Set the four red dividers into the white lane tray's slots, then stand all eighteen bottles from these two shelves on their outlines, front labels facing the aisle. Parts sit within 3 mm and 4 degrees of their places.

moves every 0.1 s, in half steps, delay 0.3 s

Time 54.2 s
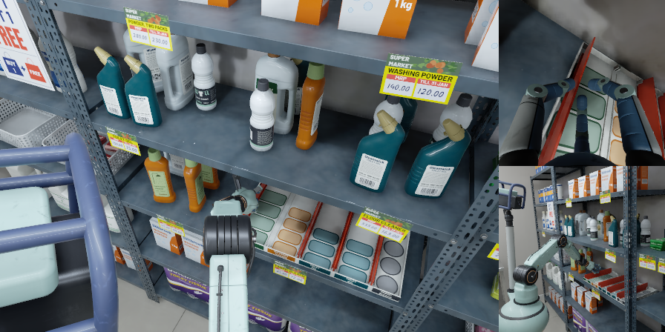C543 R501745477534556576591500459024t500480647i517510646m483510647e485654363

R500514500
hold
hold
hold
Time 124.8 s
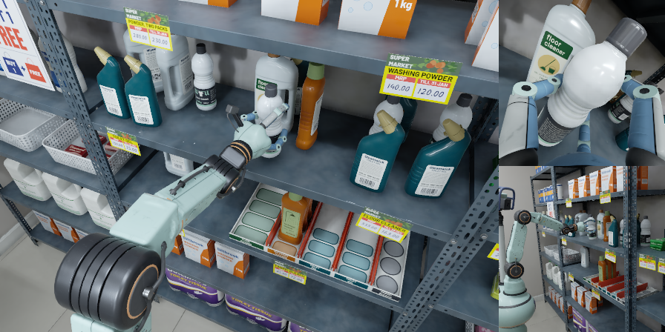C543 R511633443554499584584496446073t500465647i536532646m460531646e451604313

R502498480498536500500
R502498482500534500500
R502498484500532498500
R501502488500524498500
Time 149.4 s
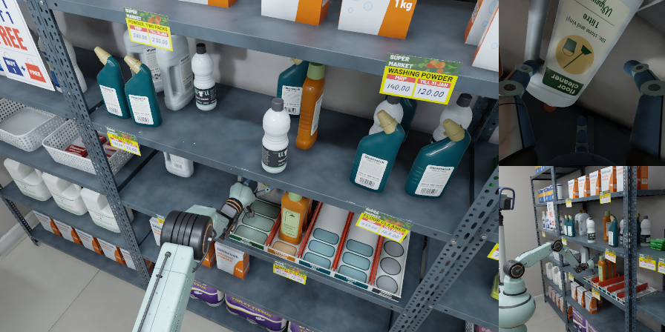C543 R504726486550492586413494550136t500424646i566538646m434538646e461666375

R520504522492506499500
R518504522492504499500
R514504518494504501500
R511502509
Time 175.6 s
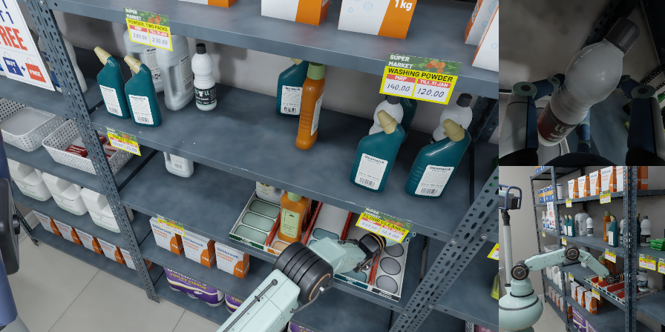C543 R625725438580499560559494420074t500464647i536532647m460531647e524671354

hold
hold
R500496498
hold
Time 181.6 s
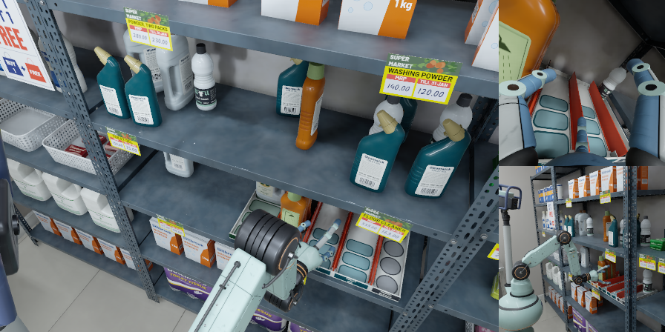C543 R551728422555499583583496445125t500448646i569540647m431540647e505644355

R409502506502488502500
R407502508500486502500
R406502510500486500500
R402502509500486500500
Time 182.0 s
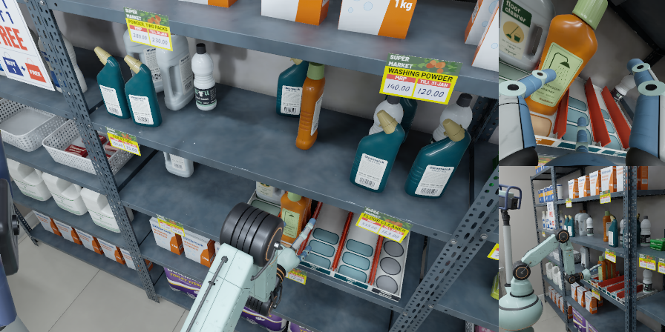C543 R534728423548499588588497452125t500448646i569540647m431540647e497643359

R396504509500484502500
R394504511502484502500
R394504511502486502500
R392504508500484502500
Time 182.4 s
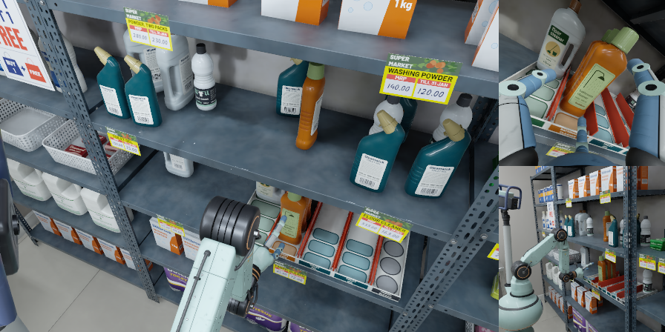C543 R512728425539500592592498461125t500448646i569540647m431540647e486642363

R393502506500484500500
R397500501500486500500
R404498498500486502500
R426496496500488502500
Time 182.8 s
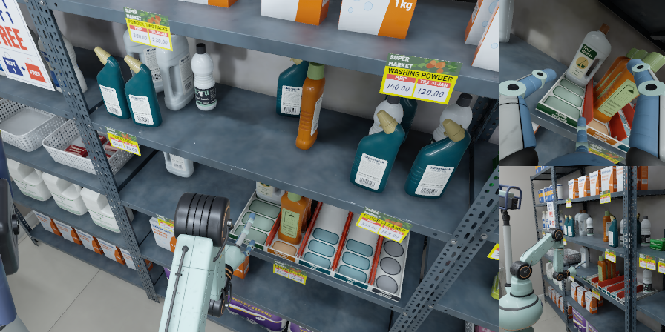C543 R485729427527500596596500473125t500448646i569540647m431540647e472643368

R452498495500492500500
R476498497
R492500499500498500500
hold
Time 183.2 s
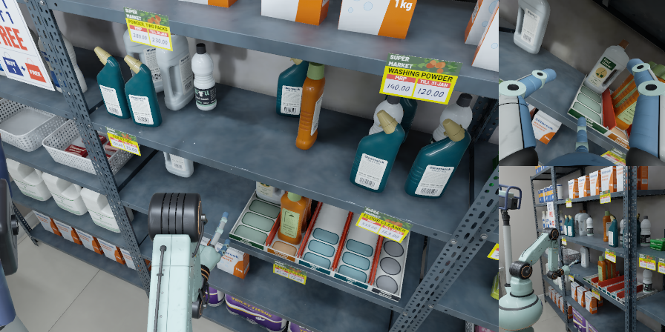C543 R466729427518501598598501482125t500448646i569540647m431540647e459642368

hold
hold
hold
R500500502
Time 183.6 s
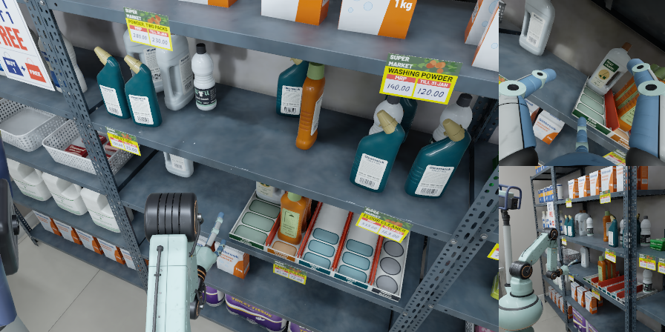C543 R464729426517501599599500483125t500448646i569540647m431540647e457642368

hold
hold
R502500500
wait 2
B500501500
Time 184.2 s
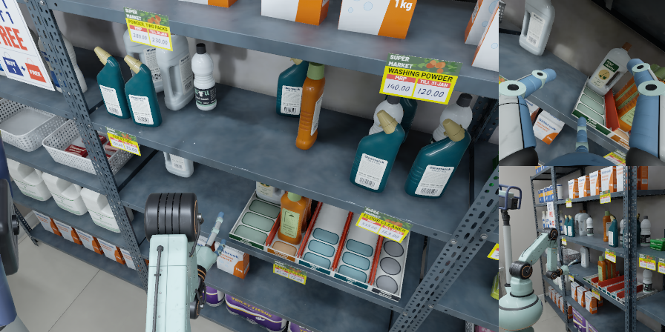C543 R464729427516501599599500484125t500448646i569540647m431540647e457642368

B499505500
B498509500
B497514500
B497519500
B496523500
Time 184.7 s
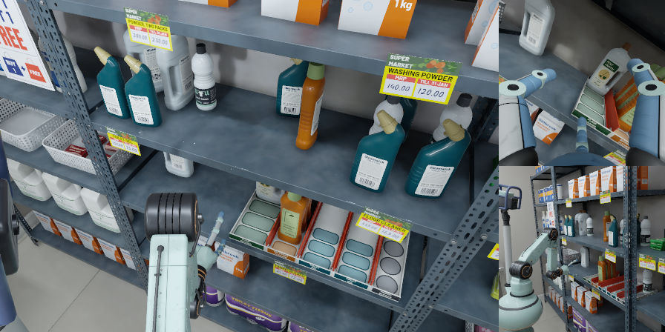C543 R464729427516501599599501483125t500448646i569540647m431540647e456642369

B496527500
B495530500
B494532500
B494534500
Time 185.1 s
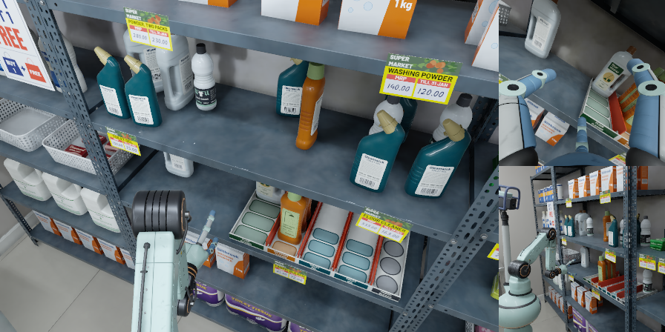C543 R456729429516501599599500484125t500448646i569540647m431540647e448642371

B494535500
B494537500
B494537500
B493536500
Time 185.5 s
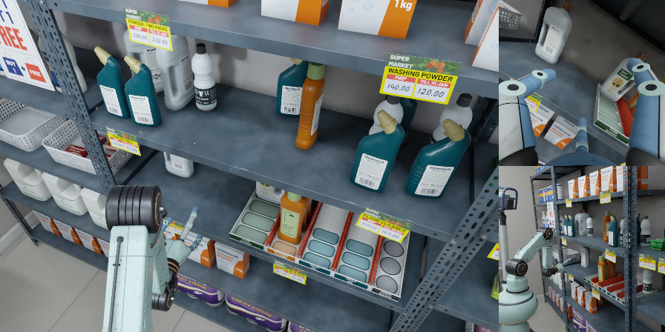C543 R442729432516500599599500484125t500448646i569540647m431540647e435642374

B494534501
R500500498 B494532501
B495530500
B495528499
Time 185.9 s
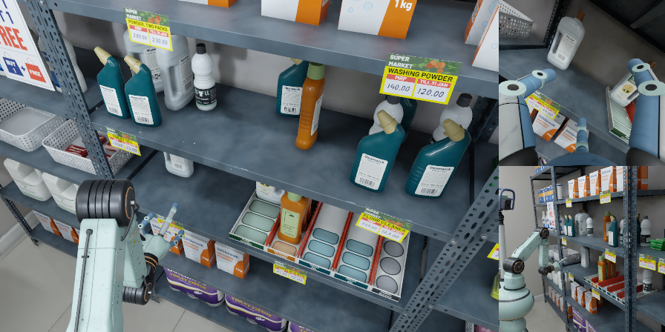C543 R426729437517501599599500483125t500448646i569540647m431540647e419642378

B496524500
B497520500
B497515500
B498511500
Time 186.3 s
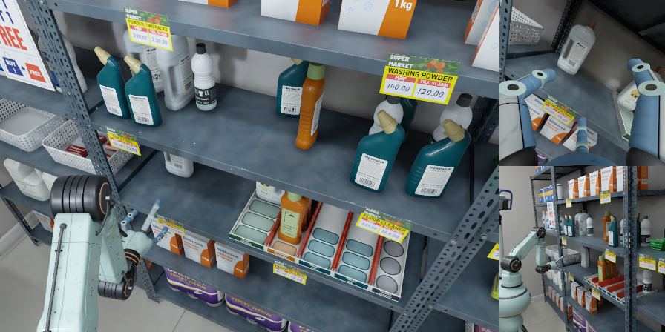C543 R412729440516501599599500484125t500448646i569540647m431540647e405642382

B499506500
hold
hold
hold
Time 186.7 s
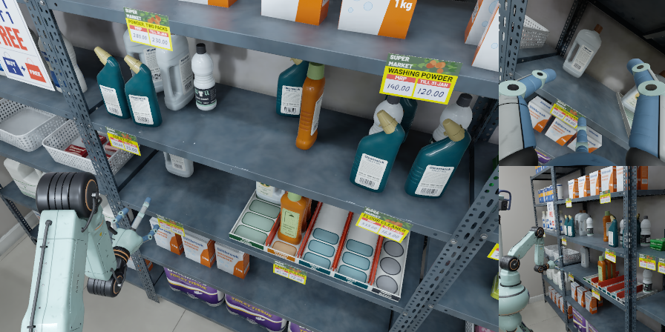C543 R405729442516501599599500484125t500448646i569540647m431540647e398642384

hold
hold
R506500521t500482501i496497500m504497500
R516500542
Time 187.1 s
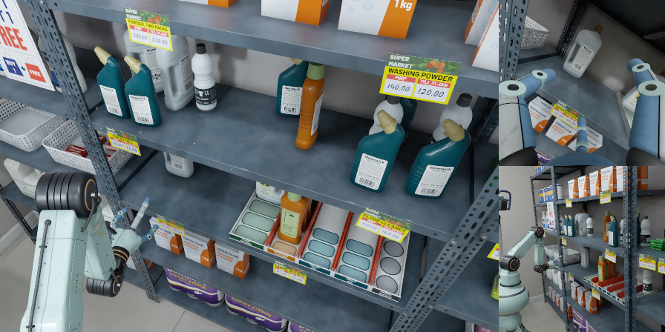C543 R405729442516500599599500484125t500448646i569540647m431540647e398642384

R521500563t500485500i496498500m504498500
R526500579i496498500m504498500
R530500590i496498500m504498500
R532498592t500502500i498499501m502499501
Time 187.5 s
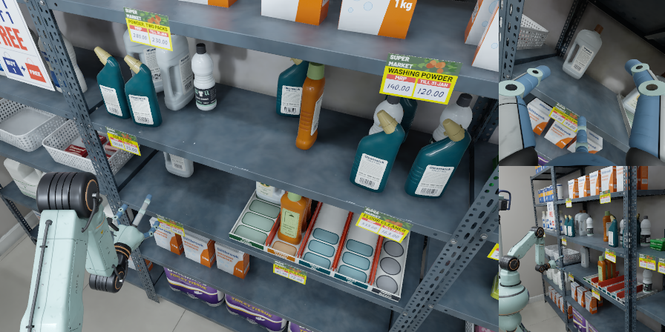C543 R407729446517500599599500483128t500435647i566538647m434538647e399642384

R532498594t500508501i491495502m509495502
R530500592t500502501i496498501m504498501
R530500592t500506501i488493501m512493501
R530500592t500495499i504502498m496502498
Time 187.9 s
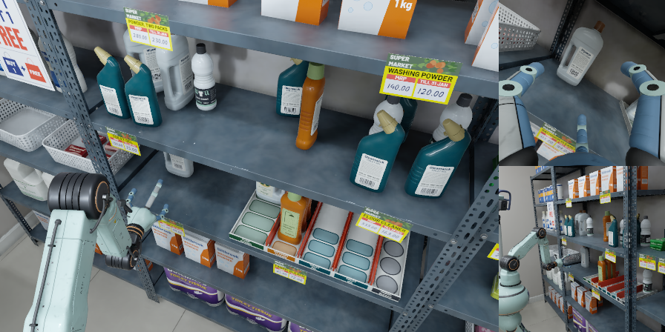C543 R413728465517500599599500483125t500430647i562536647m438535647e404644385

R529500588i505503498
R525500581
R519500562
R514500542m499501500
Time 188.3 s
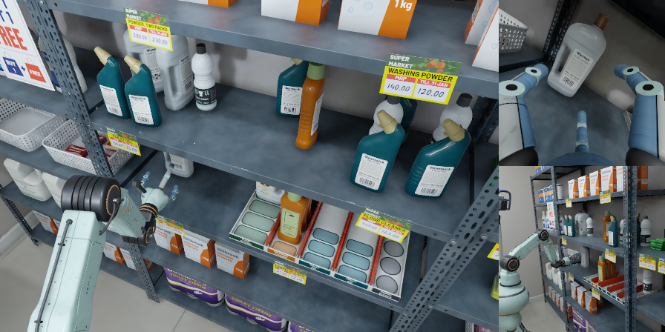C543 R420728486517500599599500483109t500436648i554531648m447531648e408650388

R508500521
hold
hold
hold
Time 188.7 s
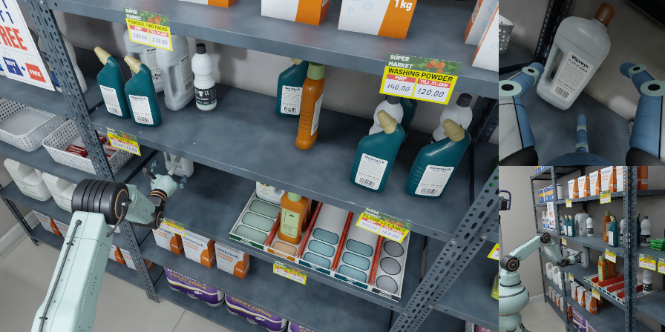C543 R425728500517500599599500483124t500430646i561535646m439535646e410656390

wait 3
R500500518500506500500
R502500536502512500500
R505500549500516502500
R508498553500516502500
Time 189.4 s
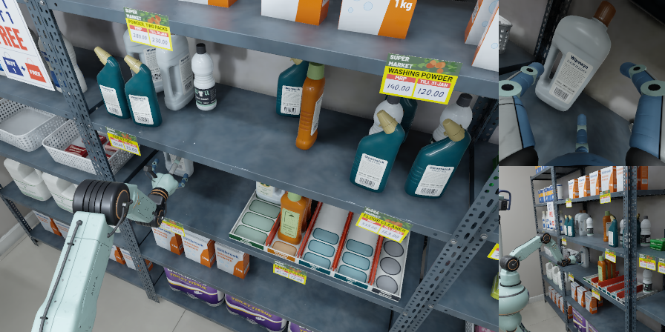C543 R425728501517500599599500483124t500430646i561535646m439535647e410656391

R507498549500510500500
R509500543500506500500
R510500537
R510500533
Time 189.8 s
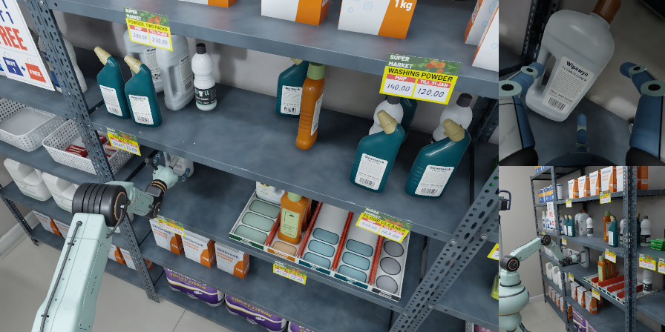C543 R427728511527500596596501473124t500430646i561535646m439535647e407662393

R511498529
R509500525
R504500515
hold
